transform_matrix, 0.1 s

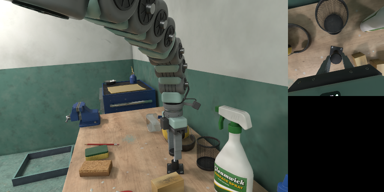R 496 414 69, 0 0 -100, 22 -98 0, 40. Base. Camera 379 -201 434, 3 97 -23, 100 -5 -7
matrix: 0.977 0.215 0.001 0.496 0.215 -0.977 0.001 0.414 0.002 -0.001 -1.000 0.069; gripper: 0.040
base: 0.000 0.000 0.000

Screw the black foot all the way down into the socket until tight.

matrix: 0.958 -0.285 0.002 0.495 -0.285 -0.958 0.000 0.414 0.002 -0.001 -1.000 0.066; gripper: 0.031
